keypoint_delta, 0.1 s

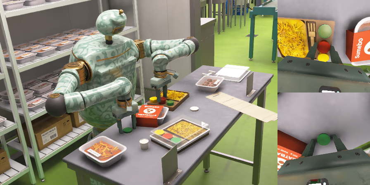R -112 708 1281, 0 100 0, -87 0 -49, 59. L 64 669 1509, 0 100 0, -67 0 -74, 42. Base. Camera 721, -3 38 92, 100 9 0

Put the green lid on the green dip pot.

R500500500 L500499501503501503497501497 B500500500
